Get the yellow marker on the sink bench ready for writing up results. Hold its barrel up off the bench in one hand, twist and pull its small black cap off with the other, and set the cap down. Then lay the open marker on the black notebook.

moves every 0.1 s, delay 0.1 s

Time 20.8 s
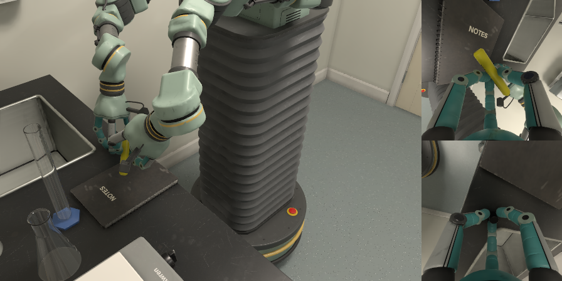C539 R436658444489597478424478439016t500486645i516509647m486509646e433594527 L456633408446574541416452475009t500519646i505492642m495492641e501562449

Rt500483501i508504500
Rt500483501i505503500
Rt500486502i501501500
R501500502t500488502
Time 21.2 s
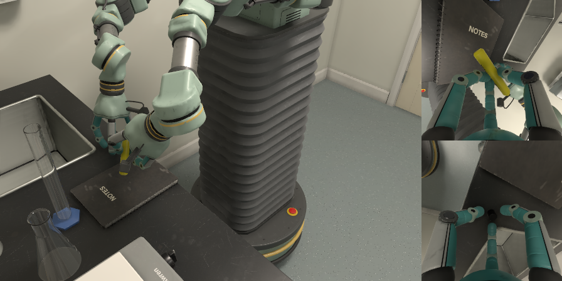C539 R436657444489597478424478439036t500474644i523513646m478513646e433594527 L456633408446574541416452475009t500519646i505492642m495492641e501562449

R501494502t500490503
R501486503
R501470507498500500500t500493503 L501500502498502500500
R500455514496499500500t500502501 L500500502496506499500
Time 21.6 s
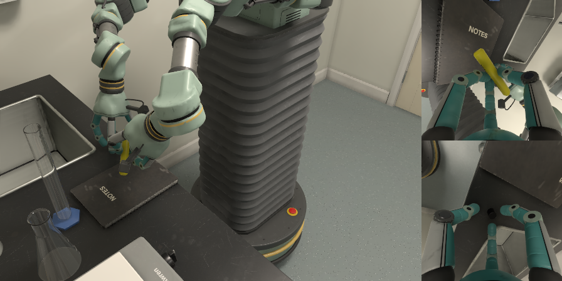C539 R436654444489597478424478439042t500465647i523513646m478514646e432592527 L456633408446574541416452476009t500519646i505492642m495492641e501562449

R498449528490499500500t500508499m499500500 L499502503492511498500
R496452542485498500500t500508499e461494556 L498503504490515497500
R493459555480498499500t500506499 L498504504488518496500
R492465562477498499500 L497504505487519496500
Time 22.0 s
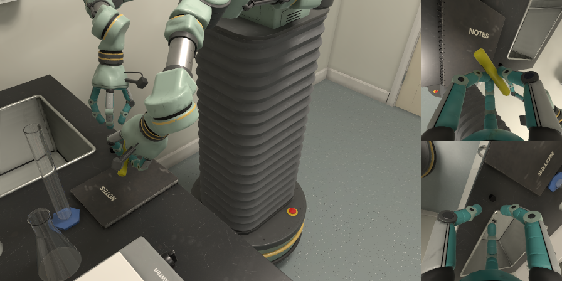C539 R435639455490593464425469442038t500472647i523513646m477514646e420588543 L456635408454579540412453493009t500519646i505492642m495492641e500564450

R492469564476497499500 L497505504486520496500
R493472564476497500500 L497505504486520496500
R494474561477497500500 L499505503486520496500
R495475557478497500500 L499505503487519496500
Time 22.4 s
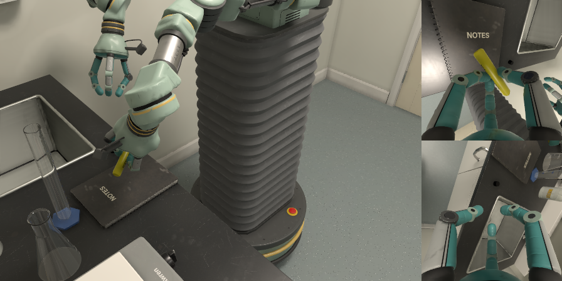C539 R432629475491579440426454450037t500473646i523513646m477514646e412593574 L455637409467587536412458520009t500519646i505492642m495492641e498567453

R496480546482498500500 L499506503487519497500
R497485534486498500500 L499506503487519496500
R499491519 L498506503486520497500
L499507502486520496500
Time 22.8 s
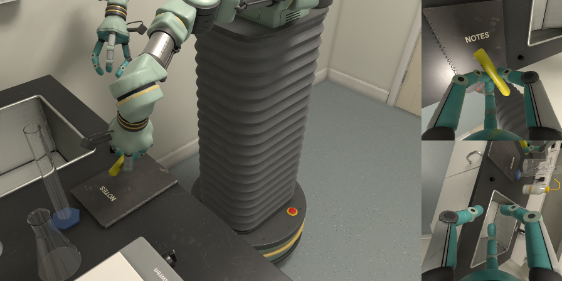C539 R431623488492567426427446458037t500473646i523513646m477514646e412596596 L454639410478593529417466545009t500519646i505492642m495492641e495570457

L499509503487520496500
L499510502487520496500
L499513503487520496500
R502499500 L500517504487519496500
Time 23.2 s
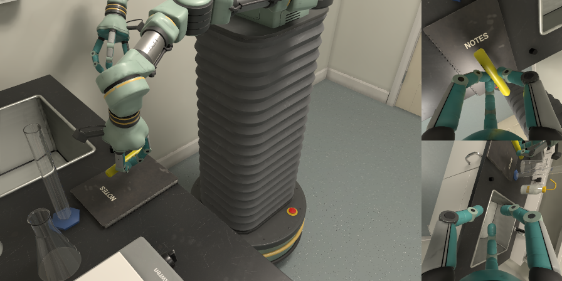C539 R431623488493567426428446458037t500473646i523513646m477514646e413596597 L454643410488598518429478567009t500519646i505492642m495492641e491573463

L501522503490513497500
L501526502
L502524500498502500500
L502519500
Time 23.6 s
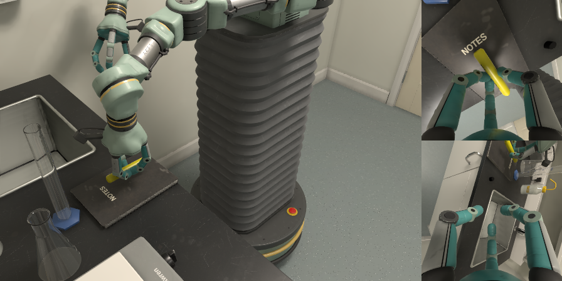C539 R431623488493567426427446458037t500473646i523513646m477514646e413596597 L453651411492599511437487577009t500519646i505492642m495492641e490580466

L502511500
hold
hold
hold
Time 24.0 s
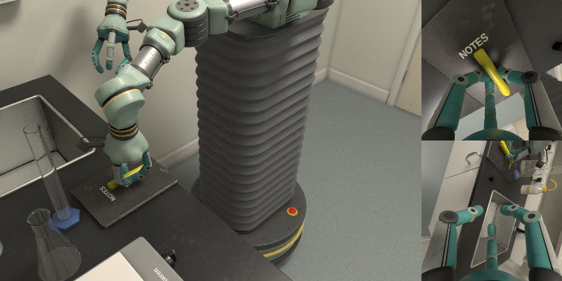C539 R431623488493567426428446458037t500473646i523513646m477514646e413596597 L453654410492599511437486577009t500519646i505492642m495492641e490582466

hold
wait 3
R503499499 L503499500
L504499500
R503499499
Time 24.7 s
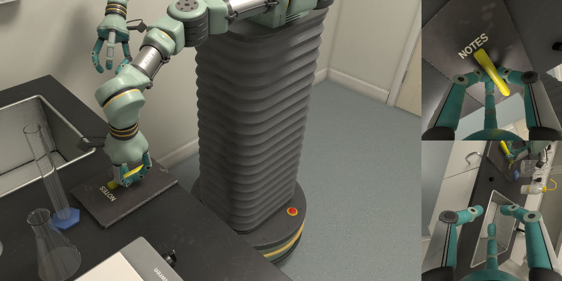C539 R431623488493567426427446458037t500473646i523513646m477514646e413596596 L453655410492599511437486577009t500519646i505492642m495492641e490582466

L503499500
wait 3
Lt500467478i472520472m527519473
Lt500480488i486512487m513512488
Lt500501498i508499501m491498502
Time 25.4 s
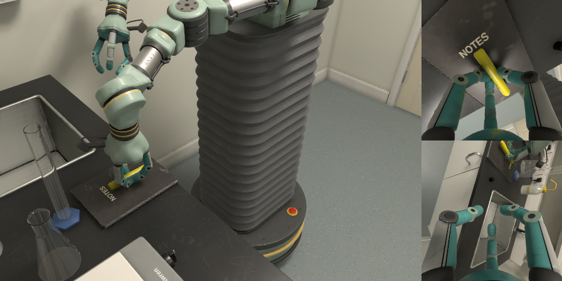C539 R431623488493567426427446458037t500473646i523513646m477514646e413596596 L454655410492599511437486577009t500519646i505492642m495492641e490582466

Lt500511501i521492505m479491505
Lt500512501i522491505m478491505
Lt500512501i521492504m480493504
Lt500504500i509497501m492498501
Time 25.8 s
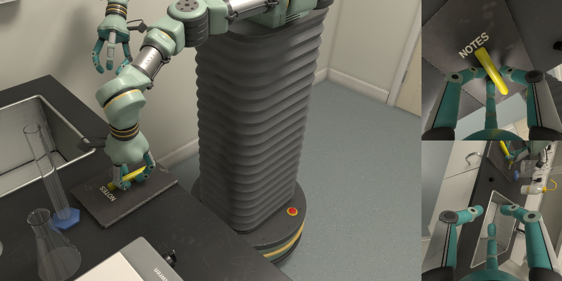C539 R431623488493567426428446458037t500473646i523513646m477514646e413596596 L454655410492599511437486577039t500530646i522486646m477485646e490582466

Lm498500501
Lt500498500
Le503510496
Li501500501e503516496
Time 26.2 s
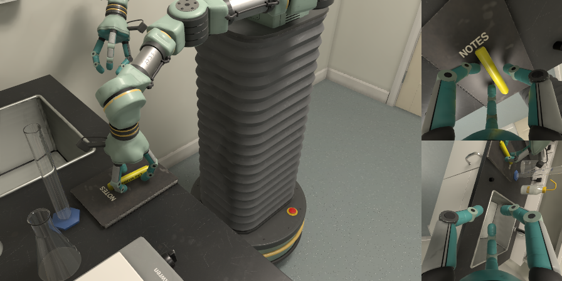C539 R431623488493567426428446458037t500473646i523513646m477514646e413596596 L454654410492599511437486577047t500531646i528484646m473484647e490582466

Li499500500e504522497
Lm501500500e505522497
Li499500500e506522496
Le507521495
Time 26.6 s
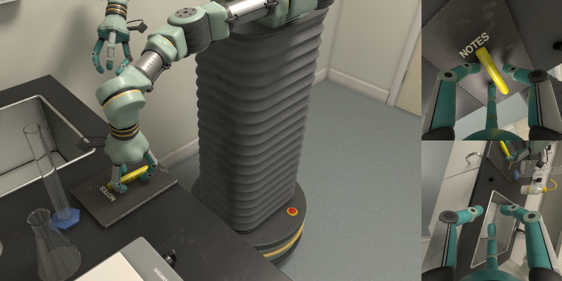C539 R431623488493567426428446458037t500473646i523513646m477514646e413596596 L454654410492599511437486577046t500531646i527484646m473485647e491589467

Le508521494
Le508520493
Le509519491
Le510518490
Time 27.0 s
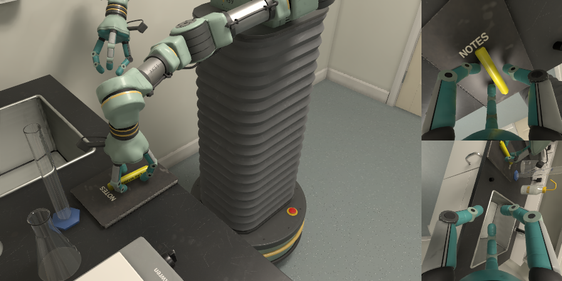C539 R431623488493567426427446458037t500473646i523513646m477514646e413596596 L454654410492599511437487577046t500531646i527484646m474485647e493595466

Le511517490
Le511516489
Lm499500500e511515488
Le512514487
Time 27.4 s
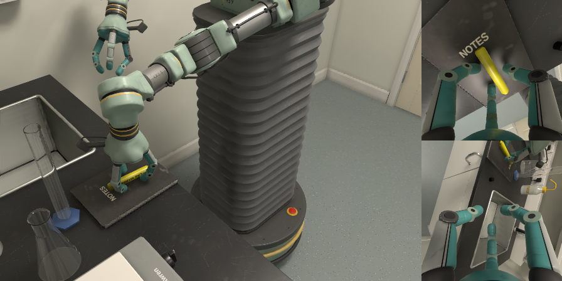C539 R431623488493567426428446458037t500473646i523513646m477514646e413596596 L454654410492599511437487577046t500531646i527485646m474485647e495601464

Le513513487
Li500500501e513512486
Lm499499500e514511485
Le514510484
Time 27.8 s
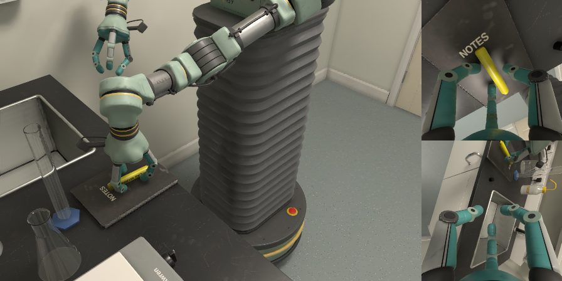C539 R431623488493567426428446458037t500473646i523513646m477514646e413596596 L454654410492599511437487577046t500531646i526485647m473485647e499606461

Le515509484
Lm501500500e515507483
L503496501m501500500
L503489501e506498489
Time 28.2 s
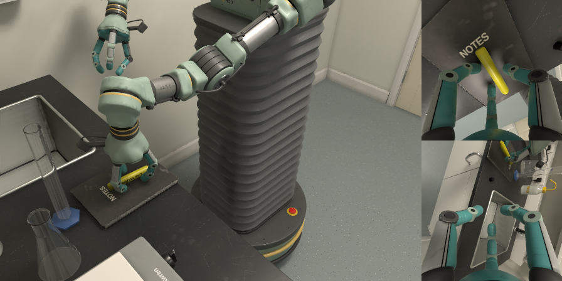C539 R431623488493567426428446458037t500473646i523513646m477514646e413596596 L454654410492599511437487577046t500531646i527485647m473484647e503609457

L503476501500501501500e498492497
L504459501497502502500
L506451504493503505500i500500499
L509452507488505508500
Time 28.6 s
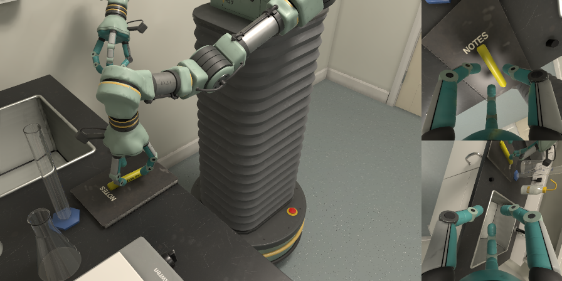C539 R431623487493567426428446458037t500473646i523513646m477514646e413596596 L454644410490599508439487578046t500531646i527485647m473484647e501607460

L512461510484506511500
L514470511481507512500
L514475511480507512500
L514479511480508512500e510534521
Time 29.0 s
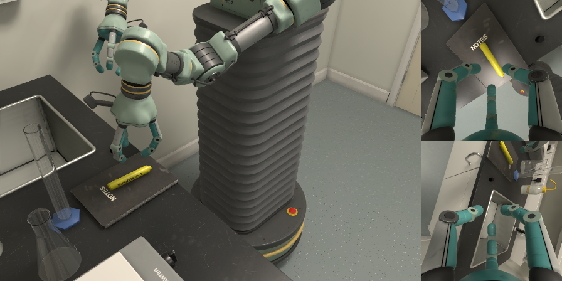C539 R431623488493567426428446458037t500473646i523513646m477514646e413596596 L457633413477597490446496584046t500531646i527485646m473484647e497614472

L513480510481508512500e516535513
L514482510481508512500
L514483510481508512500
L513483510480508513500
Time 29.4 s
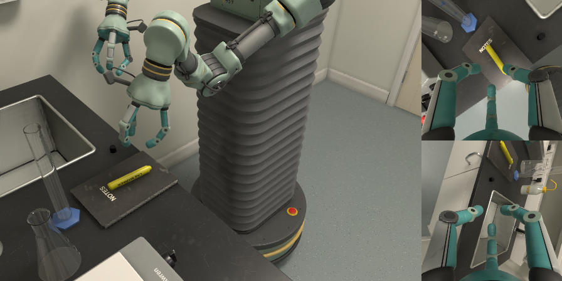C539 R431623487493567426428446458037t500473646i523513646m477514646e412596596 L461627416462588472453508588046t500531646i527485646m473484647e503625477

L513483510480508513500
L513483510481507513500e539536491
L512485510483507511500
L510488508486506509500
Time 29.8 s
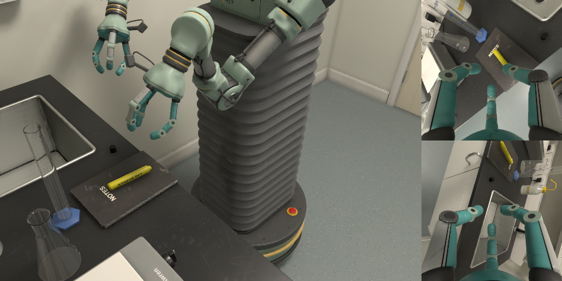C539 R431623488493567426428446458037t500473646i523513646m477514646e413596596 L464622418447574458458521588046t500531646i527485646m473484647e514637476

L507492505491504506500
L504495503
L502497501498501502500
hold
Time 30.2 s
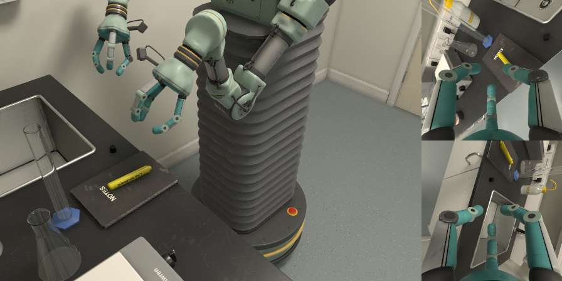C539 R431623488493567426428446458037t500473646i523513646m477514646e413596596 L466620420442567454460526588046t500531646i527485646m473484647e519641475

hold
hold
hold
hold
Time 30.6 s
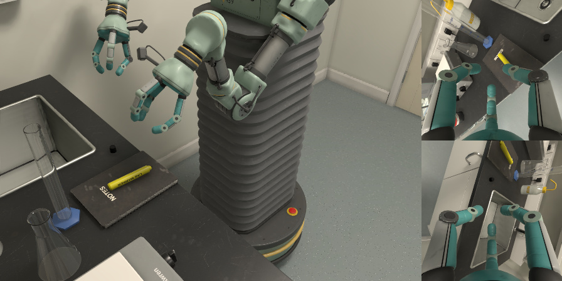C539 R431623488493567426428446458037t500473646i523513646m477514646e413596596 L465620420442567454461527588046t500531646i527485646m473484647e520641474

hold
hold
hold
hold
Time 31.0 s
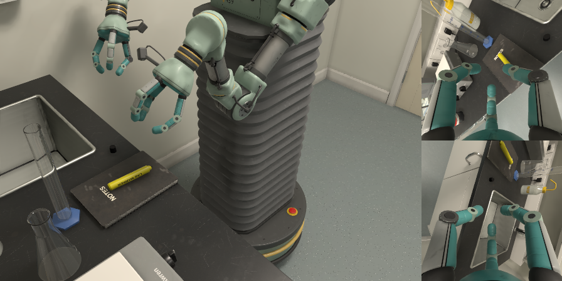C539 R431623488493567426428446458037t500473646i523513646m477514646e413596596 L465620420442567454461527588046t500531646i527485646m473484647e520641474

hold
hold
hold
hold
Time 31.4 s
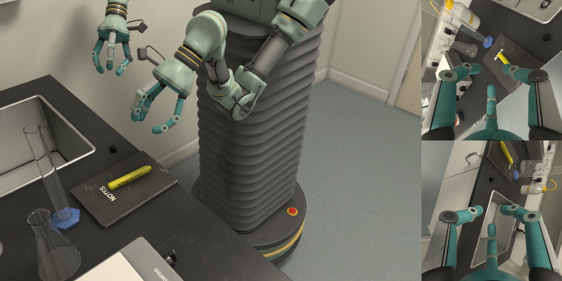C539 R431623488493567426428446458037t500473646i523513646m477514646e413596596 L465620420442567454461527588046t500531646i527485646m473484647e520641474

done
